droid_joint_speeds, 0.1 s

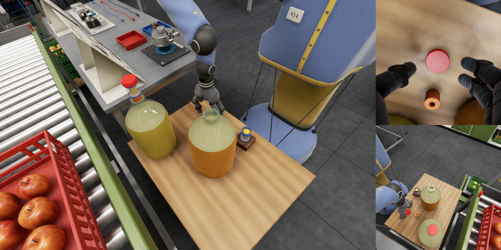R joints 113 29 -127 131 -59 0 80, 553 -122 59, 0 0 -100, -25 97 0, 70, tips 0 -47 176, 15 45 178, -15 45 179. Torso joints 458. Camera 913 326 708, -30 -55 -78, -79 60 -12

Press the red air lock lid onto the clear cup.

[-0.25, 0.11, 0.16, -0.04, -0.18, -0.14, -0.08, 0.57, 0.000, 0.041, -0.004, 0.000, -0.044, 0.000, 0.000, -0.044, 0.000, -0.011]
